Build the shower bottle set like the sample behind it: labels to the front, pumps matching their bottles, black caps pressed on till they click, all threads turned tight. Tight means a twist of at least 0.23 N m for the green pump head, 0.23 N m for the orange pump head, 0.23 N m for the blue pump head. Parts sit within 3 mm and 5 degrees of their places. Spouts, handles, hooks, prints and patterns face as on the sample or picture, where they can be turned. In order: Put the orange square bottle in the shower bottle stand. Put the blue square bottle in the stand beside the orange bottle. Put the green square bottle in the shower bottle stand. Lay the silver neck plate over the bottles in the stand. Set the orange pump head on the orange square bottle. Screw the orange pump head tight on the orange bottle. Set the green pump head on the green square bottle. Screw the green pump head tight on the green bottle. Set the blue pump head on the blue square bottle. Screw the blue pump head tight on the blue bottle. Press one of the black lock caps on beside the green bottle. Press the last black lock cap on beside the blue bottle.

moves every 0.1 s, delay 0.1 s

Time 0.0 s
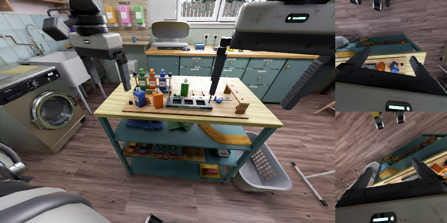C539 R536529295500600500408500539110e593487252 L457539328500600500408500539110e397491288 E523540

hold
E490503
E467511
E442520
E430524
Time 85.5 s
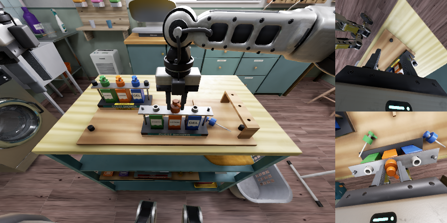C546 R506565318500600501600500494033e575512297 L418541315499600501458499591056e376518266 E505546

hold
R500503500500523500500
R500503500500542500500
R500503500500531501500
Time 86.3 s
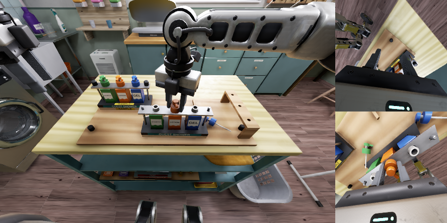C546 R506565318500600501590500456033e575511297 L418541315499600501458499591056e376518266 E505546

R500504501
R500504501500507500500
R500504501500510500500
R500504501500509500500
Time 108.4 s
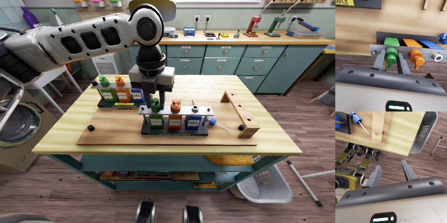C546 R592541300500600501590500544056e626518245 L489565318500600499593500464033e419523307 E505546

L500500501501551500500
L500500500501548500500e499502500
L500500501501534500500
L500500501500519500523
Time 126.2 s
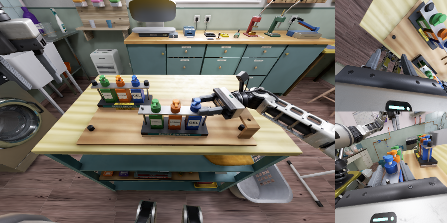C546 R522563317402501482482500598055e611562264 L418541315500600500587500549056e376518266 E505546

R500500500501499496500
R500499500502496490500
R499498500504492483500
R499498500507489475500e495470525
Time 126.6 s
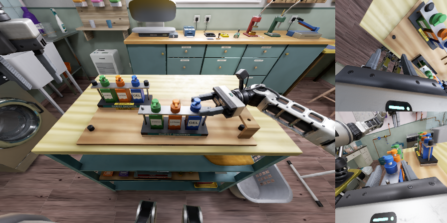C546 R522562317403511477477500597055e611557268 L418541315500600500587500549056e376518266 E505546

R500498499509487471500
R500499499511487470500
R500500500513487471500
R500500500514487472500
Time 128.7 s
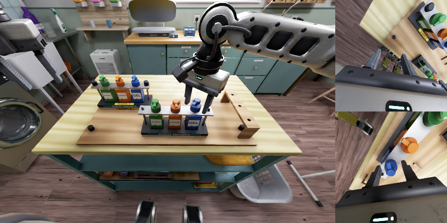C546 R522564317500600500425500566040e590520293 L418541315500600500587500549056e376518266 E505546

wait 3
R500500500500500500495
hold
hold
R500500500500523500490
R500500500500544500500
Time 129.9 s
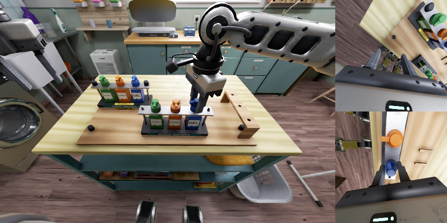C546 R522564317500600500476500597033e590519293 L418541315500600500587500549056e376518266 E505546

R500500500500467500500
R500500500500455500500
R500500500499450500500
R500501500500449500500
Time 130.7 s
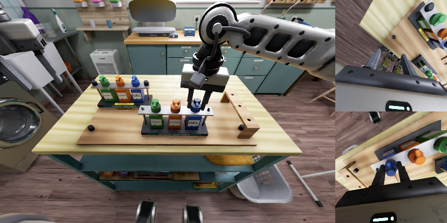C546 R522564317500600500401500512033e589522293 L418541315500600500587500549056e376518266 E505546

R500501499500466500500
R500501500500482500500
R500501500499492500500
hold
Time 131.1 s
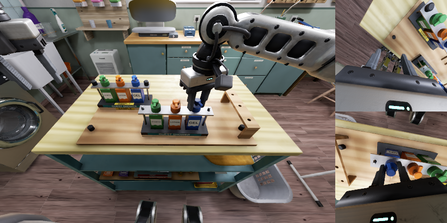C546 R522564317500600500408500461033e589522293 L418541315500600500587500549056e376518266 E505546

hold
R500501500500510500500
R500501500500522500500
R500501500500536499500
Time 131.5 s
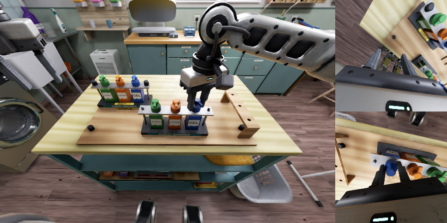C546 R522564317500600500407499464033e589522293 L418541315500600500587500549056e376518266 E505546

R500501500500548499500
R500502500500554500500
R501501500500555500500
R500501500500555500500
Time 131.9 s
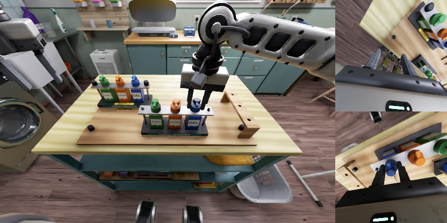C546 R522564317500600500407500538033e589521293 L418541315500600500587500549056e376518266 E505546

R500501500500554500500e501491498
R500501500500554500500
R500501500500554500500
R500501500500554500500
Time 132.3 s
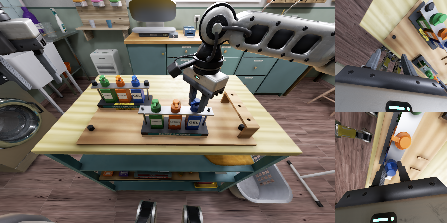C546 R522564317500600500465500594033e590518293 L418541315500600500587500549056e376518266 E505546

R500501500500554500500
R499501500500554500500
R499501500500554500500
R500501501500554500500
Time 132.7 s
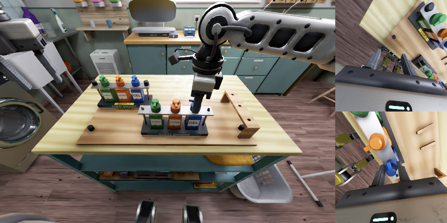C546 R522564317500600500544500590033e590516292 L418541315500600500587500549056e376518266 E505546

R500501501500554501500e500492498
R500501501500554500500
R500501501500554500500
R500501501500554500500
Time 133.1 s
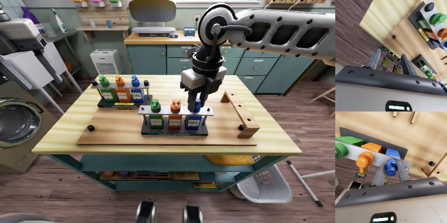C546 R522564317500600500595500530033e590513292 L418541315500600500587500549056e376518266 E505546

R500501501500554500500
R500501500501554500500
R500501500501551500500
R500501501500536500500
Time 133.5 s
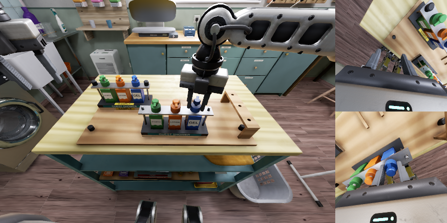C546 R522565317500600500587500451033e589510291 L418541315500600500587500549056e376518266 E505546

R500501501500519500523
R501500501500508500500
R500500500
hold
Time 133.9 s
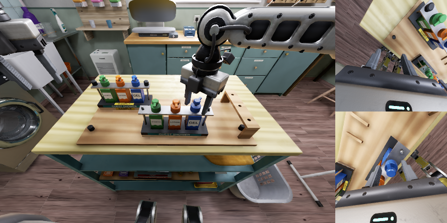C546 R522565317500600500571499430056e589510291 L418541315500600500587500549056e376518266 E505546

R500500500501496500500
R500500500500478500500e501499499
R500500500500460500500
R500499500500451500500
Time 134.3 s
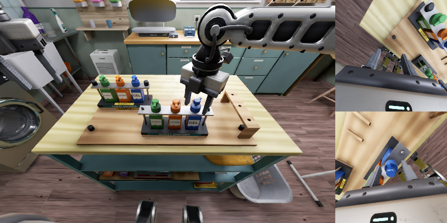C546 R522565317500600500580500440056e589510291 L418541315500600500587500549056e376518266 E505546

R500500500500449500500
R500500500500449500500
R500500500500449500500
R500500500500449500500
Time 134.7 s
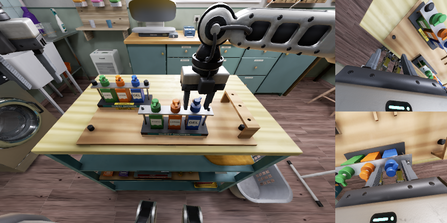C546 R522564317500600500599500511056e589513291 L418540315500600500587500549056e376518266 E505546

R500501500500450500500
R500500500500450500500e500503501
R500500500500449500500
R500500500500449500500
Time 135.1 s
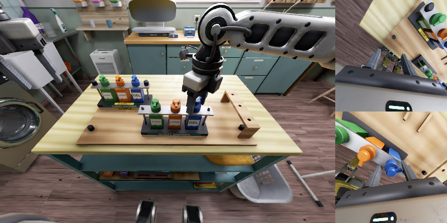C546 R522565317500600500564500577056e590515292 L418541315500600500587500549056e376518266 E505546

R500501500500449500500
R500500500500449500500
R500500500500449500500
R500500500500449500500
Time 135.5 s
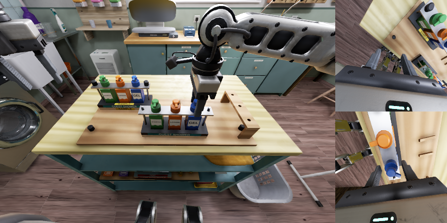C546 R522565317500600500492500600056e590518293 L418541315500600500587500549056e376518266 E505546

R500500500500452500500
R500500500500466500500
R500500500500481500500
hold
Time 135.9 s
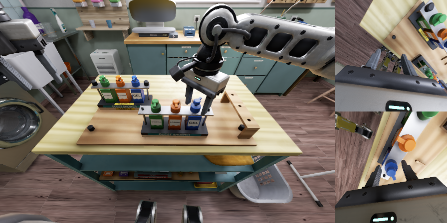C546 R522565317500600500430500571056e590521293 L418541315500600500587500549056e376518266 E505546

R500500500500498500500
hold
R500500500500500500473
hold
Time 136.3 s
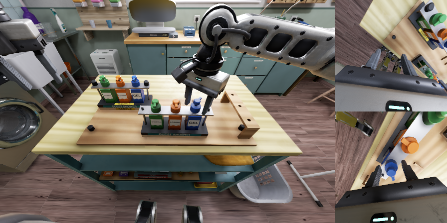C546 R522565317500600500427499568056e590521293 L418541315500600500587500549056e376518266 E505546

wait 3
R500500500500500500495
hold
hold
R500500500500522500490e500494499
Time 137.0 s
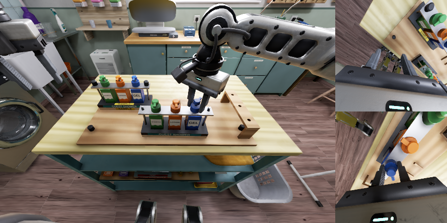C546 R522565317500600500427500568033e590521293 L418541315500600500587500549056e376518266 E505546

R500500500500544500500
R500500500500552500500
R500500500500552500500
R500500500500552500500
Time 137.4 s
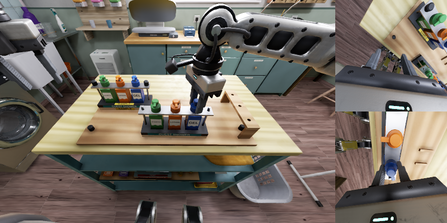C546 R522565317500600500490500599033e590518293 L418541315500600500587500549056e376518266 E505546

R500500500500552500500
R500500500500552500500e500491498
R500500500500553500500
R500500500500553500500
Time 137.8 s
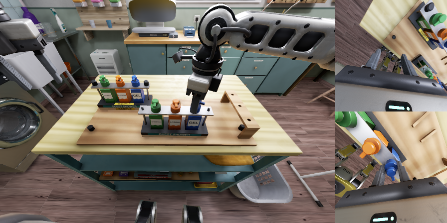C546 R522565317500600500564500577033e590515292 L418541315500600500587500549056e376518266 E505546

R500500500500552500500
R500500500500552500500
R500500500500552500500
R500500501500552500500
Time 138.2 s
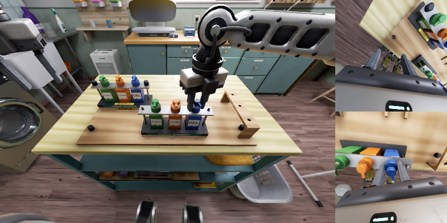C546 R522565317500600500598500519033e590514292 L418541315500600500587500549056e376518266 E505546

R500500501500552500500
R500500500500552500500e501491497
R500500500500552500500
R500500500500553500500
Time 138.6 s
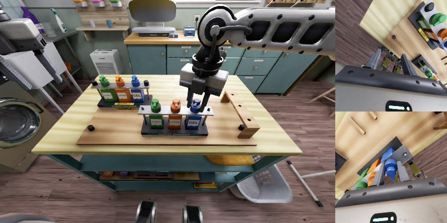C546 R522565317500600500583500444033e589511291 L418541315500600500587500549056e376518266 E505546

R500500500500553500500
R500500500500552500500
R500500500500549500500
R501500500500535500500
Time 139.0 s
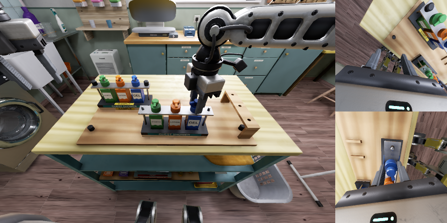C546 R522565317500600500510500400033e589507290 L418541315500600500587500549056e376518266 E505546

R501500500500519500523
R501500500500508500500
hold
hold
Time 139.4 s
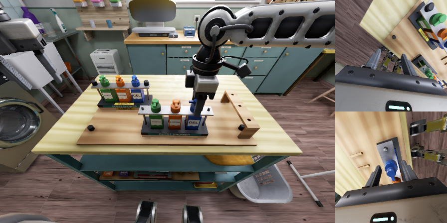C546 R522565317500600500492500400056e589506290 L418541315500600500587500549056e376518266 E505546

R499500500500496500500
R499500500500477500500
R500500500500457500500
R500500500500448500500e501504501
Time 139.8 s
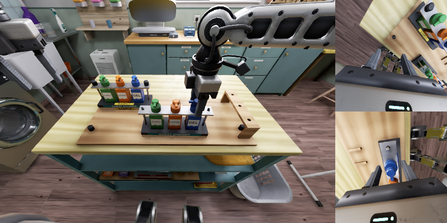C546 R522565317500600500516500401056e589507290 L418541315500600500587500549056e376518266 E505546

R500500500500447500500
R500500500501446500500
R500501500501446500500
R500501500500446500500
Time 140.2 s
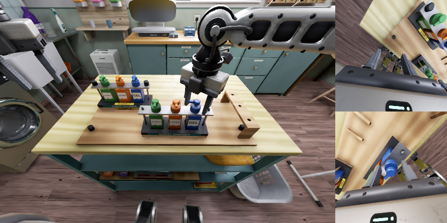C546 R522565317500600500582500443056e589510291 L418541315500600500587500549056e376518266 E505546

R500500500500446500500
R500500500500447500500
R500500500500447500500
R500500500500446500500
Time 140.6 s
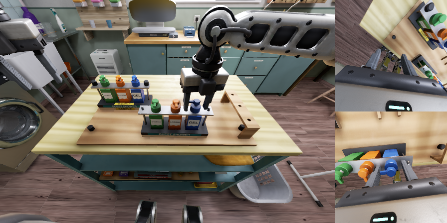C546 R522565317500600500595500530056e590514292 L418541315500600500587500549056e376518266 E505546

R500500500500446500500e500504501
R500500500500446500500
R500500500500446500500
R500500500500446500500
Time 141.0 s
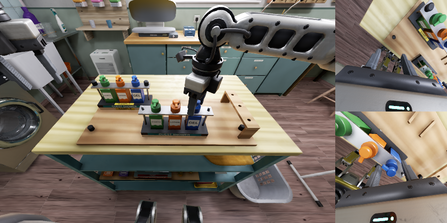C546 R522565317500600500543500590056e590517292 L418541315500600500587500549056e376518266 E505546

R500500500500447500500
R500500500500447500500
R500500500500446500500
R500500500500446500500e501502500
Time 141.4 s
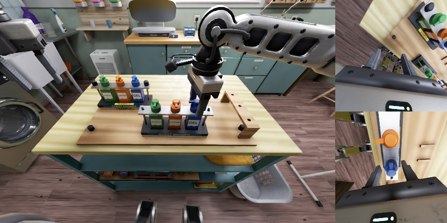C546 R522565317500600500474500596056e590519293 L418541315500600500587500549056e376518266 E505546

R500500500500446500500
R500500500500446500500
R500500500500446500500
R500500500500446500500
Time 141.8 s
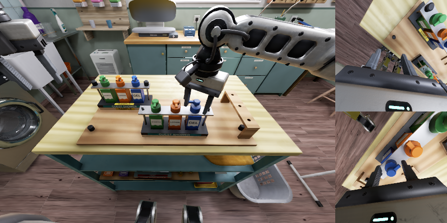C546 R522565317500600500407500537056e590521293 L418541315500600500587500549056e376518266 E505546

R500500500500446500500
R500500500500447500500
R500500500500447500500
R500500500500446500500e500500500
